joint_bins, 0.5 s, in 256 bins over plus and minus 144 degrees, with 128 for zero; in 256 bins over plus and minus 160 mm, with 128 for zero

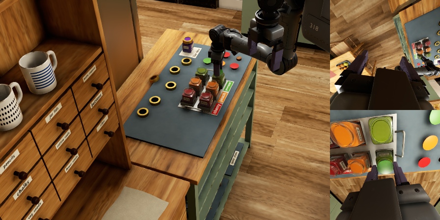R joints -1 -6 83 96 -5 -90 -28, 89 -597 106, 0 0 -100, -76 -64 0, 45. L joints 152 1 -115 115 -38 45 -147, 316 -54 583, 0 0 -100, 0 -100 0, 94. Torso joints 695. Base. Camera 1048 714 1333, -33 -66 -67, -86 51 -8

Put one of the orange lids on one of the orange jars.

128 128 128 128 128 128 128 191 128 128 128 128 128 128 128 255 128 128 128 128
